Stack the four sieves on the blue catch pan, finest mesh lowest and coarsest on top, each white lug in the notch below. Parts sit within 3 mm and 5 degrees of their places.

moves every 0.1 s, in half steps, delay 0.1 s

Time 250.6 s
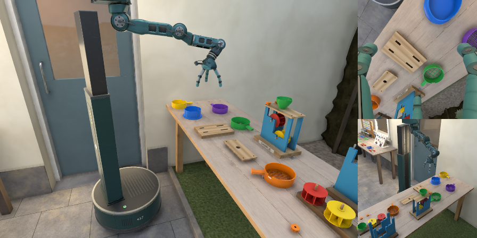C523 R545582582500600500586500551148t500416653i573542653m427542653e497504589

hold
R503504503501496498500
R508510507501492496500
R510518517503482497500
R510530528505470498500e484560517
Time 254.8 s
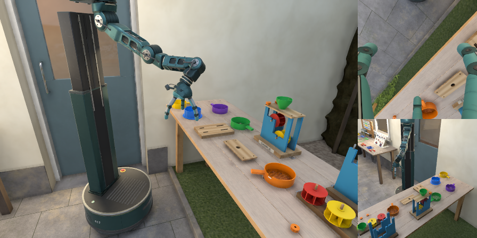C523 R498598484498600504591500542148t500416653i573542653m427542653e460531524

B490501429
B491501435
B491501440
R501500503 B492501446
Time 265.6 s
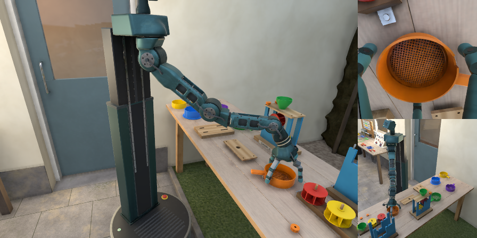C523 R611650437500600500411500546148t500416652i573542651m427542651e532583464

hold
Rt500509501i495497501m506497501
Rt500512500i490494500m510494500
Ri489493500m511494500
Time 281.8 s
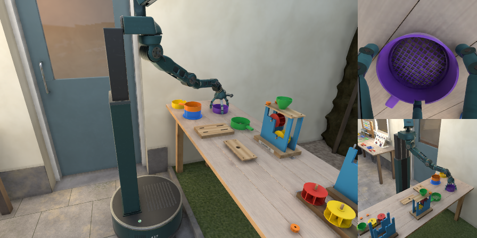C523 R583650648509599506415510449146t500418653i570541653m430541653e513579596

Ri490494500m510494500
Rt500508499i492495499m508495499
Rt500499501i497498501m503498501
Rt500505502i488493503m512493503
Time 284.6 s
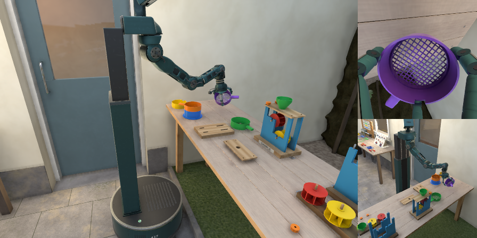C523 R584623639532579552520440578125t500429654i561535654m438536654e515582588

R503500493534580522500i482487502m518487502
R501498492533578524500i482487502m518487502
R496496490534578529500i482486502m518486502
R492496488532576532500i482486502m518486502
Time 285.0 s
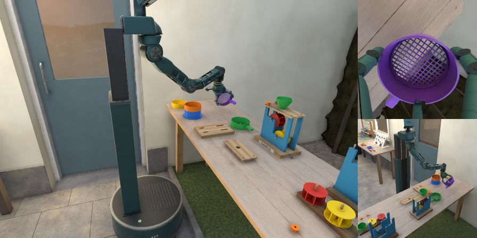C523 R585623637548574548565433537125t500429654i561535654m438536654e514586584

R489494485528576537500i482486502m518486502
R484490485525574540500i482486502m518486502
R476488484522572543500i482486502m518486502
R471486482518570546500i482486502m518486502
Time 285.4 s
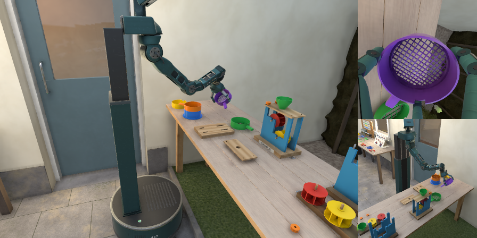C523 R582622634551579535586452483125t500429654i561535654m438536654e513589581

R463482479515568549500i482486502m518486502
R455480478512566550500i483486502m518486502
R440482478508564550500i483486502m518486502
R425486479505562552500i483486502m517486502
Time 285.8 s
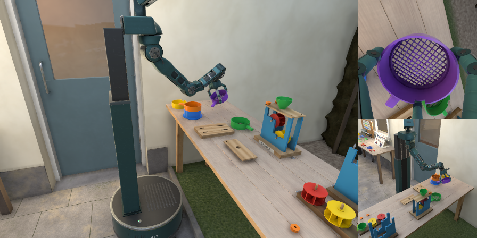C523 R573618630535591523578486439125t500429654i561535654m438536654e513590579

R407494480502556548500i483486502m517485502
R393504483499550540500i483485502m517485502
R383514486497544535500i483485502m517485502
R377522490495540528500i483485502m517485502
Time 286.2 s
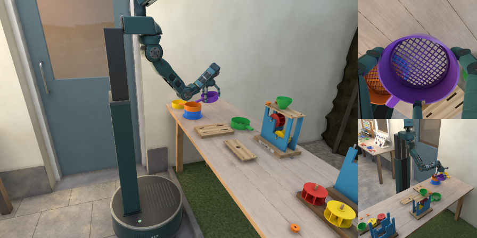C523 R553618626512598515549507413125t500429654i561535654m438536654e507596576

R385522491495534524500i483485501m517485501
R402520493495526517500i483485501m517485501
R427514495497520512500i483485502m517485502
R452510496499514508500i483485502m517485502
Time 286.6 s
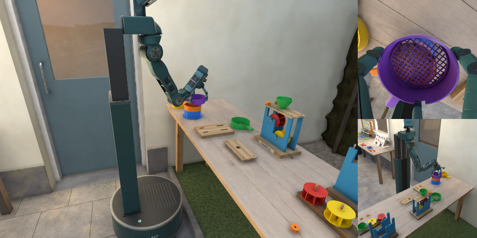C523 R530622624500599511527510404125t500429654i561535654m438536654e492606573

R475506497i483485502m517485502
R490502498499502504500i483485502m517485502
Ri483485502m517485502
Ri483485502m517485502
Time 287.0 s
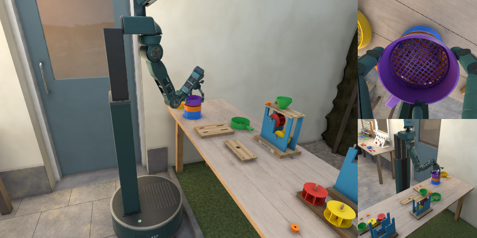C523 R525623623497599510522510403125t500429654i561535654m438536654e488608571

Ri483485502m517485502
R502502501i483485502m517484502
R503504503504498500500i483485502m517484502
R502506505i484485502m517484502
R499506502t500513502i484485502m516484502
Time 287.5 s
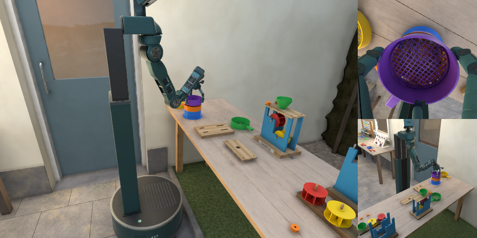C523 R525623624497599511523511403125t500429654i561535654m438536654e488608571

R500508500i484484502m516484502
R500510500i484484502m516484502
R500512500i484484502m516484502
R500512500i484484502m516484502
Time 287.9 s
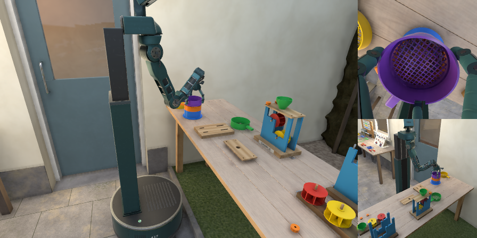C523 R525625624497599512523512403125t500429654i561535654m438536654e487609570

R500510500i484484502m516484502
Ri484484502m516484502
Rt500514502i484484502m516484502
Ri484484502m516484502
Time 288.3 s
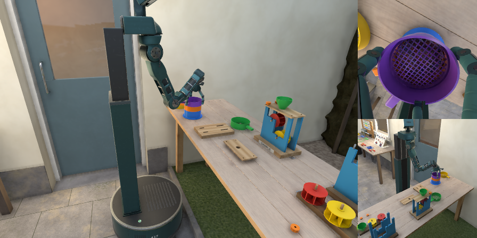C523 R525627624497599511523512403125t500429654i561535654m438536654e486609570

Ri484484502m516484502
Rt500510501i489489502m512489502
Rt500503501i497497501m503497501
R500498500t500499500i501500500m499500500
R500496500t500499500i501501500m499501500
R500494500t500498500i501501500m499501500
R500492500t500498500i502501500m498501500
R500486500t500492500i506503500m494503500
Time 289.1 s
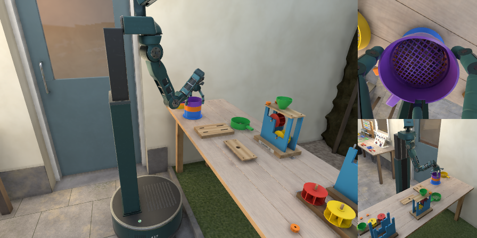C523 R525626624497599512523512403131t500426654i564537654m436537654e486609570

R499470502502500501500t500490499i508504499m492504499
R500452506
R500434522502496505500i504502499m496502499
R495430545502490512500
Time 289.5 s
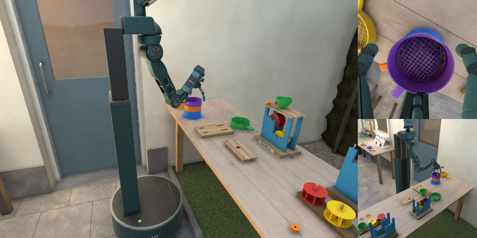C523 R525619625497599513523513404148t500417653i571541653m429541653e489608572

R485456580499478519500
R475490606495466524500
R464522617491458522500
R459542613494454515500
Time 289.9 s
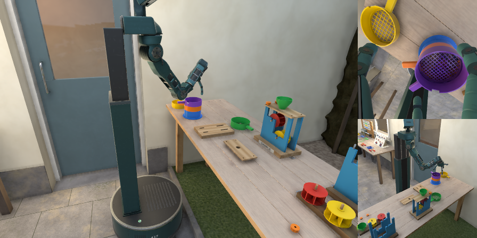C523 R521612642481598508538515409148t500416653i572542653m428542652e498599584

R452558606500448500500
R448564598506444490500
R445572590513440484500
R446574577516440483500
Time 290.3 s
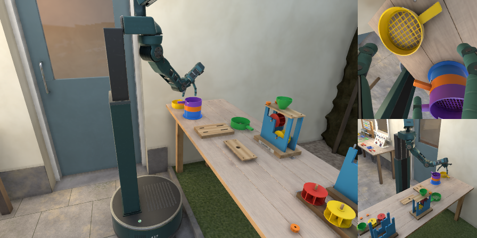C523 R511623664480598500569514429148t500416653i572542653m428542652e497589599

R448570561515446484500
R454558544511458487500
R467540528509472493500
R480524513505484498500
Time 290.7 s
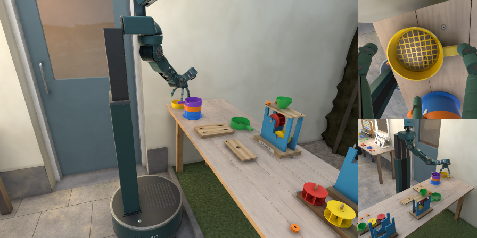C523 R501637675489599503591511459148t500416653i572542653m428542652e492584609

R491510507
hold
hold
R501502498m501500500
R500520500501500498500t500502500i497498501m503498501
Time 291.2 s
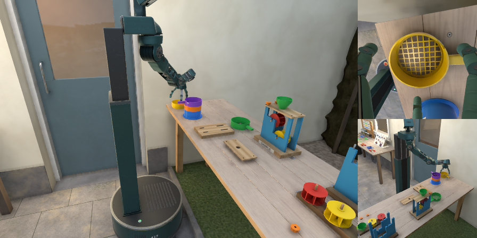C523 R499639677489599504592511464148t500416653i572542653m428542652e490583610

R497538501t500508502i490494503m510494503
R497546501501500498500t500502500i497498501m503498501
R499544502t500507502i490494503m510494503
R500532500t500497499i505503498m495503498
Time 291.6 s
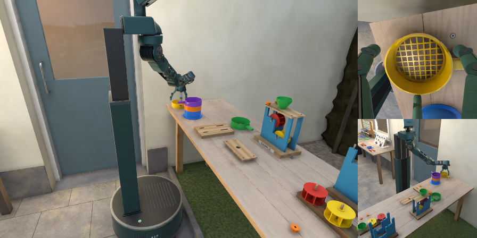C523 R499645677490599504593511464138t500421654i566538654m434538654e490583610

R500520500m495503498
Rt500496498
hold
hold
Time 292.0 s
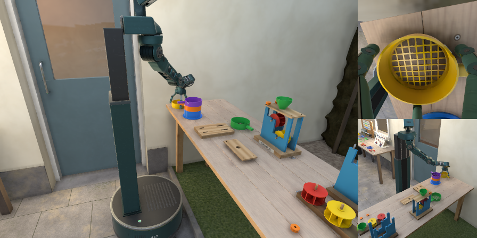C523 R499650677491599504593510464145t500419653i570540653m430540653e490582611

hold
Rt500508500i495497500m504497500
Rt500514500i491495500m509495500
Ri490494500m510494500
Rt500503500i499500500m501500500
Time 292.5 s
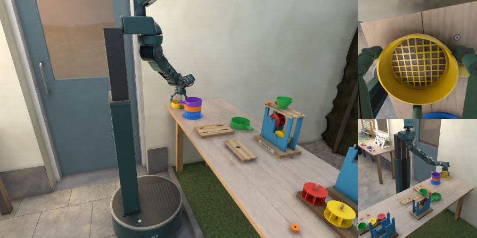C523 R499650677491599504593510464130t500429653i564537653m436537653e490582611

Rt500499502i495497502m505497502
Rt500506502i487492503m514492503
Rt500515502i477487502m523487502
hold
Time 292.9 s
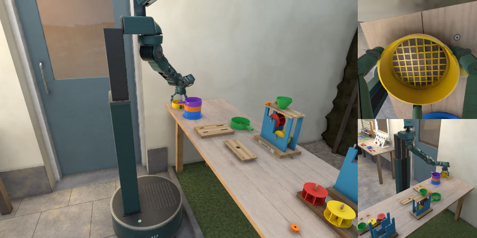C523 R499650677491599504593510464125t500430654i562536654m438536654e490582611

R500494500
R500484500
R501462503
R501436503503498499500
R510414506508486490500
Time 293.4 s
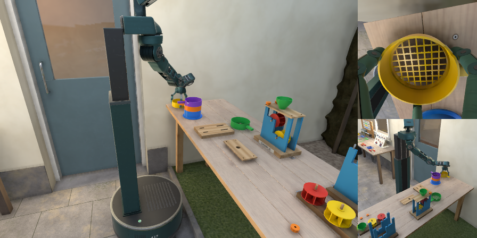C523 R499647677491599504593510464125t500430654i562536654m438536654e490583610

R524402510519468475500
R539414520528452462500
R550444526533442455500
R553472530534436451500
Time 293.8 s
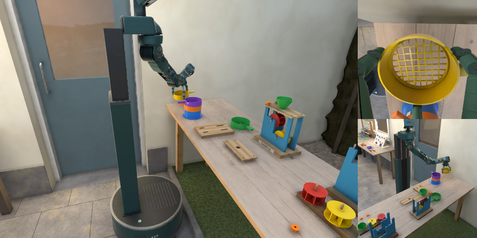C523 R504628680504599517599498484125t500430654i562536654m438536654e489584610

R554488528534432451500
R548496519532432452500
R544496513527432453500
R536494506523430453500
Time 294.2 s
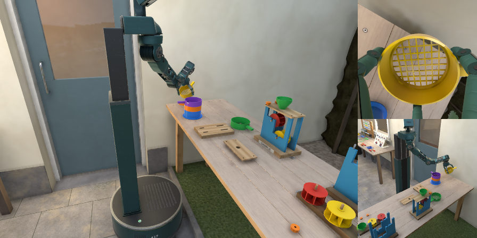C523 R516624686522586546590464525125t500430654i562536654m438536654e489586608

R530494501517428453500
R521494496511428451500
R514492491505426450500
R510490487498426450500
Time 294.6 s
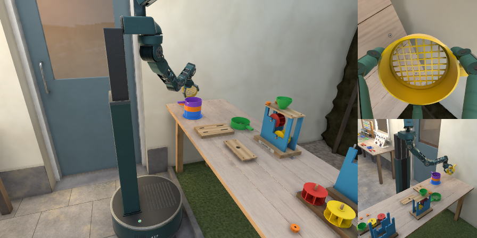C523 R522623687519571567551434555125t500430654i562536654m438536654e489590604

R505486483492426450500
R501484477487426452500
R497480471484426453500
R494474465482428454500
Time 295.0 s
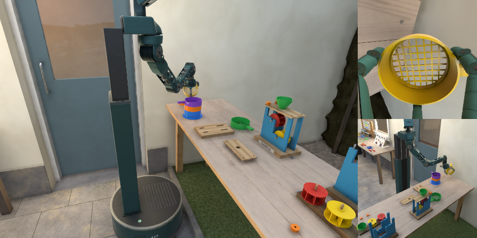C523 R523620684506570571491429570125t500430654i561536654m438536654e488593602

R493470458480428453500
R494464450477430454500
R493460441475430455500
R492458432472432457500
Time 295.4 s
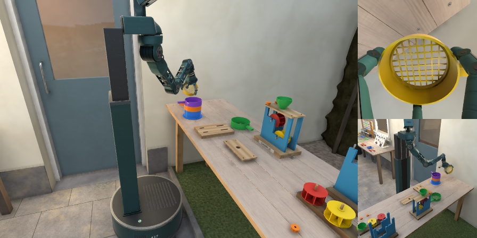C523 R522614675497579561436451559125t500430654i562536654m438536654e486594601

R492460424471434458500
R494468413470436462500
R499480400467438465500
R506496393463444468500
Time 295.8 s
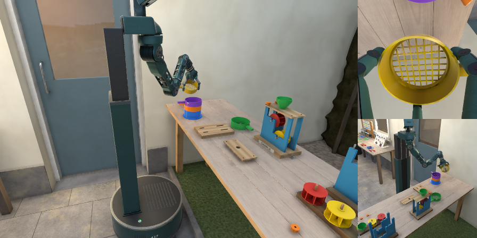C523 R521607659497591542405485527125t500430654i562536654m438536654e483598598

R512516389459448473500
R516530394459456479500
R515534409463466485500
R512528432472476489500
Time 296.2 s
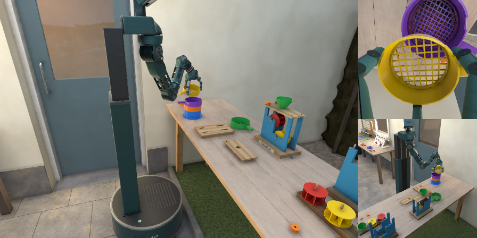C523 R523609636505599516401507491125t500430654i562536654m438536654e481604589

R509520456481484493500
R505510476489490496500
R502504490
hold
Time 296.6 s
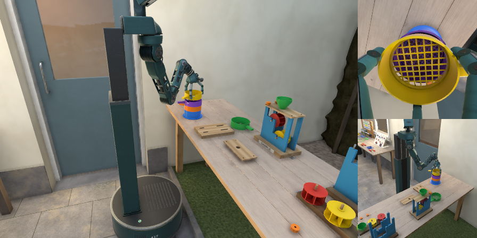C523 R525613625510599502403510477125t500430654i562536654m438536654e479607583

hold
hold
R500504500
R501510498500502500500
R501512498
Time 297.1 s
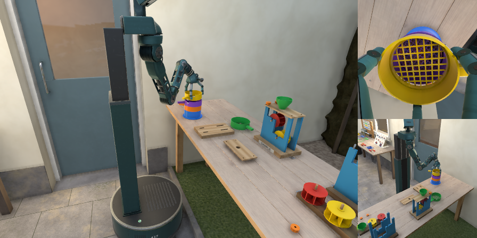C523 R525614624510599502403510477125t500430654i562536654m438536654e479607582

R501512498
R501512498
R501512498
R500510500
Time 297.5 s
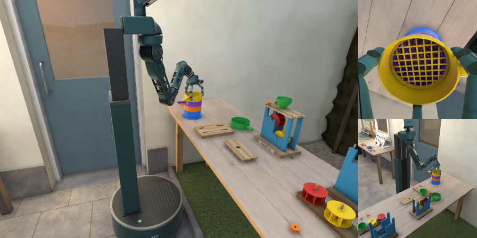C523 R525617624510599502403510477125t500430654i562536654m438536654e478608581

R500508500
R500506500
hold
hold
R500500500t500510501i485492502m515492502
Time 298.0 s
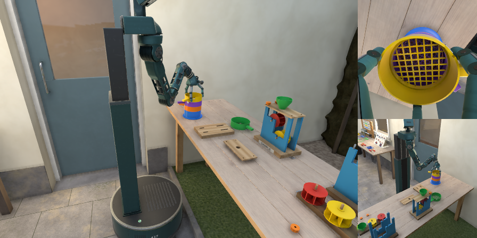C523 R525618624510599502403510477125t500430654i561536654m438536654e477609580

Rt500503501i496498501m504498501
R500498500t500499500i501500500m499500500
R498496499t500499500i501501500m499501500
R500492500t500498500i501501500m499501500
R500486500t500498500i502501500m498501500
R502468501t500492500i506503500m494503500
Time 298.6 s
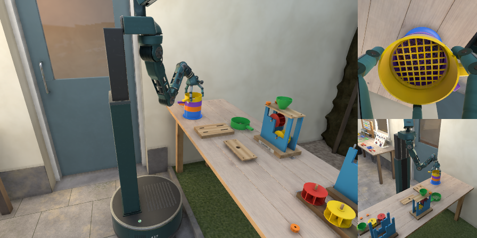C523 R525617624510599502403510477129t500428654i564537653m436537653e477609580

R509450499t500490500i508505500m492504500
R527432496500502496500t500491499i507504499
R551426490500504496500t500495499m497502499
R585446476497510503500
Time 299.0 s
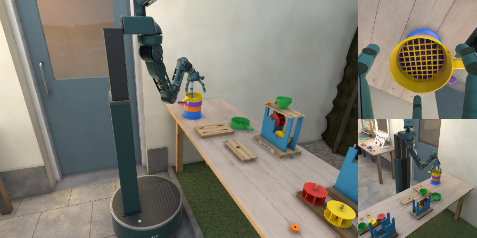C523 R528608624511599502403512478148t500418653i572541653m428541653e482605586

R614478462494518510500
R625510451491522516500m499501500
R623530446491522518500
R614546440491518518500
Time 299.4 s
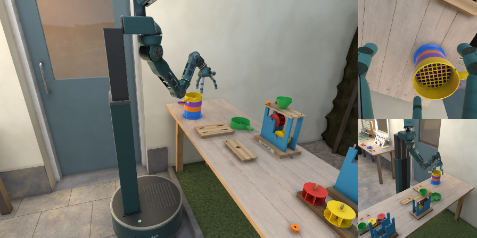C523 R548602617505600497401505488148t500416653i572542653m428542652e498597588

R609558438494512515500
R602566437496508511500
R599572436498506506500
R597574435501504503500
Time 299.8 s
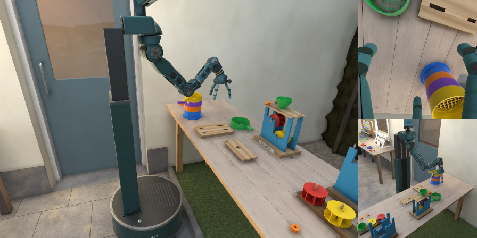C523 R571613604492599491400492498148t500416653i573542652m427542653e511591581

R593576434503504497500
R591574433507504494500
R588574432508504490500
R578564439509504488500
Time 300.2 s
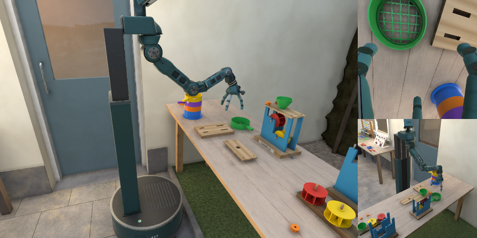C523 R590628590491599493400491501148t500416653i573542652m427542653e519587573

R562556447510502487500
R543538463507502488500
R524526477504502491500
R511512494
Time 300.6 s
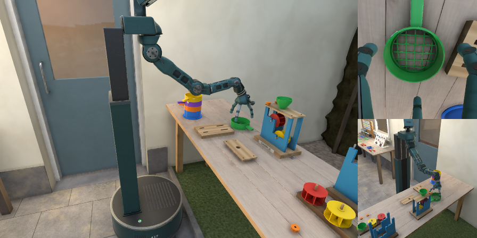C523 R604639578497600499400497503148t500416653i573542652m427542653e523584565

R503506499
hold
hold
R497516501t500503500i498499500m503499500
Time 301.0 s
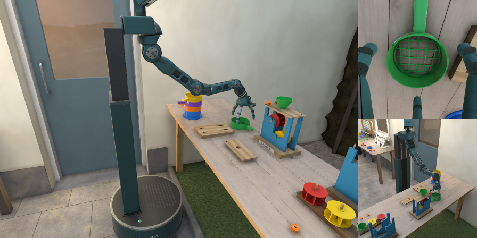C523 R605640578500600500400500504148t500416653i573542652m427542653e523584565

R497534501501498498500t500503501i496498502m504498502
R497542501t500509503i489494504m511494504
R498538499t500501500i499499500m501500500
R500526500t500505501i493496502m507496502
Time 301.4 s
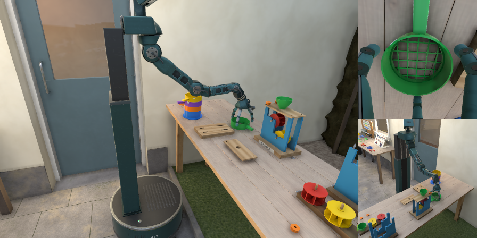C523 R605647578500600500400500503139t500422654i567538655m433539655e523585564

R500518500t500510502i487492503m513492503
Rt500498499i502501499m497501499
Ri507504497m493504497
Rt500492497i510506496m490506495
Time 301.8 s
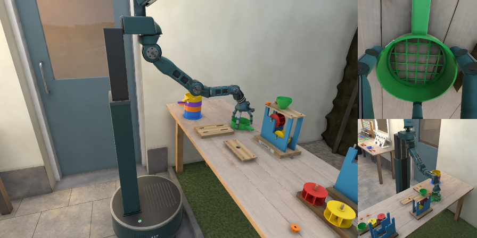C523 R605650578500600500400500503131t500424654i563536656m436537656e523585564

Ri506503497m495503497
Rt500505500i500500499m499500499
Rt500509500i493496500m506497500
Rt500510500i489494500m511494500
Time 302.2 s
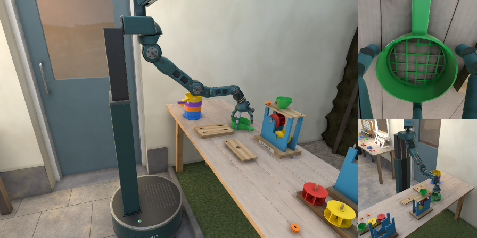C523 R605650578500600500400500503143t500422653i569540652m430541652e523585564

Rt500509500i491495500m510494500
Rt500500501i498499501m502499501
Rt500505502i491495503m508495503
Rt500512502i482490503m517490503
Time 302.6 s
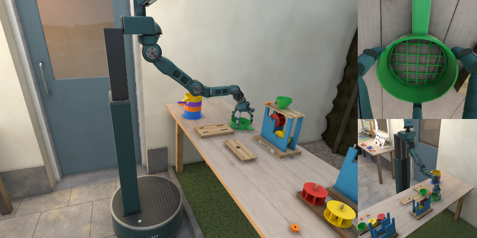C523 R605650578501600500400501503128t500428653i562536653m437536653e523585564

Rt500515502i479488502m520488503
R500500500m519489502
R500490500t500514501
R500476500
R502452501
